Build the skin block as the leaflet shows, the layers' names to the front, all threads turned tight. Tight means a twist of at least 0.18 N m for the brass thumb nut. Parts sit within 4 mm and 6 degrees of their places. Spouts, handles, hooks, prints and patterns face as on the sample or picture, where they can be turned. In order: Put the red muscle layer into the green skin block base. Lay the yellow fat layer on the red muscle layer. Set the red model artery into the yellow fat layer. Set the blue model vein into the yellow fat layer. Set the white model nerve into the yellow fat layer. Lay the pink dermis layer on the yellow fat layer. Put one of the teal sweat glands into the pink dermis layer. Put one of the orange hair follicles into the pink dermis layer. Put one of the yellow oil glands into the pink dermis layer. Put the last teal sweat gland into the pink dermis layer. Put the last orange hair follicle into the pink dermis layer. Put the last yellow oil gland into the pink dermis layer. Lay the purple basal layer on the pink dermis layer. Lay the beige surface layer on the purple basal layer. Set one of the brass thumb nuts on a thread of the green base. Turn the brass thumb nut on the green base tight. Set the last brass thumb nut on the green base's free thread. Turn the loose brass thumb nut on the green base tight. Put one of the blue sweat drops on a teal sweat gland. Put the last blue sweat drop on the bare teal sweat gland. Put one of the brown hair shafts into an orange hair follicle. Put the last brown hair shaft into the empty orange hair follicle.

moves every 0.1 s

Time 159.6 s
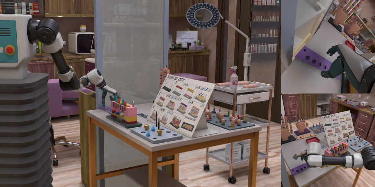C511 R451636855502600501590498544068t515505624i523589626m506589625r490540566l478539560e402585767

hold
R499497499500500500500
R499498499
R499504499
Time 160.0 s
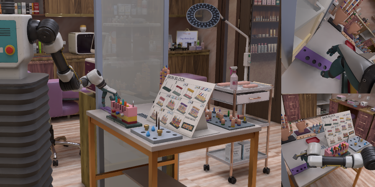C511 R452636855502600501590498543068t515505624i523589626m506589625r490540566l478539560e402585767

R500514498499499500500
R501520497499498500500
R500519498
R500512499
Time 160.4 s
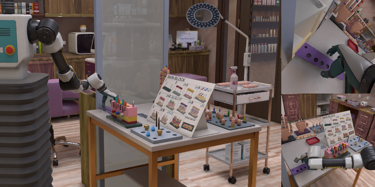C511 R452643854502600500589499545068t515505624i523589626m506589625r490540566l478539560e402585767

R499505499
R499499499
hold
Rt500511500i500490500m500489500
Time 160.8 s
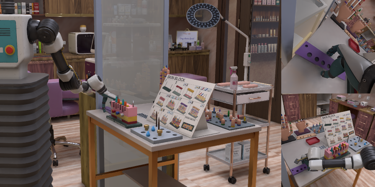C511 R452645854501600500589499545069t515505624i523589626m506589625r490540566l478539560e402584768

hold
Ri500491500m500495500
Rt500499500
Rt501507500i500497499m500496499r500500499l501500499
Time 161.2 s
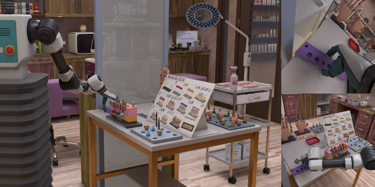C511 R452645854501600500589499545054t515511624i523580626m506581626r490540566l478539560e402584768

Rt501516498i500493499m500491498r500500497l501500497
Rt502523496i499491498m500489497
Rm500491498r500500497l501500497
Rt501523496i499489498m500488497r500500497l500500498
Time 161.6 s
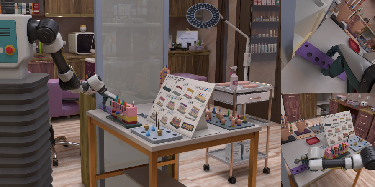C511 R452645854501600500589499545051t515513624i523579625m506579625r490540563l479539556e402584768

Rm500488498r500500497l500500498
Rr500500497l500500498
Rt501522497i499489499m500489498r500500497l500501498
hold
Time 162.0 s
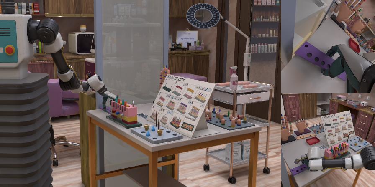C511 R452645854501600500589499545051t515513624i524579625m507579625r490540559l479540553e402584768

Rt501520497i499490499m500490498r500501497l500501498
Rt501519497i499491499l500501498
R499497499t501517498i499492499m499491498
R499489499r499501499l500501499
R499478499
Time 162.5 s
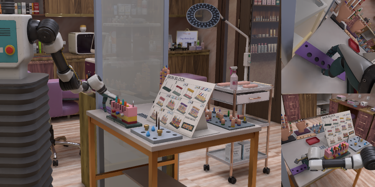C511 R452644854501600500589499545051t515513624i523579625m506579625r490541557l478541551e402585767

R499464500i500492499r500502499
R499456498t501518498
R498449495500499500500
R496447489500498500500
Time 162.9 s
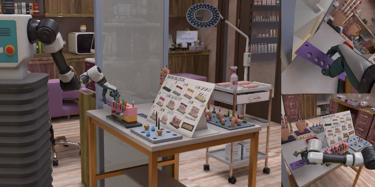C511 R452628854502600500589498545051t515513624i524579625m506579625r490543556l478542551e404585765

R493449480500497500500
R491454471500495500500
R489461464500494500500
R488467461500493500500
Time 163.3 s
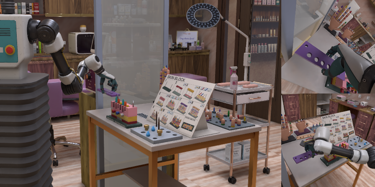C511 R449611844502600501586498551051t515513624i524579625m506579625r490543556l478542551e407589757

R489475463500494500500
R491484470499495500500
R494497480499497500500
R496507489
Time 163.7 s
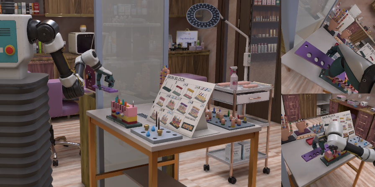C511 R445604832502600501582498556051t515513624i524579625m506579625r490543556l478542551e410592746

R497508496
hold
hold
hold
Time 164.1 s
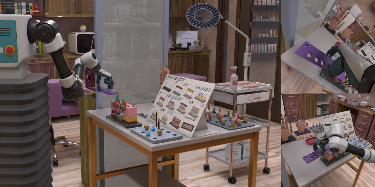C511 R445607831502600501582498557051t515513624i524579625m506579625r490543556l478542551e410592745

hold
hold
R499499500
hold
hold
R499498500
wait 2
B502498495
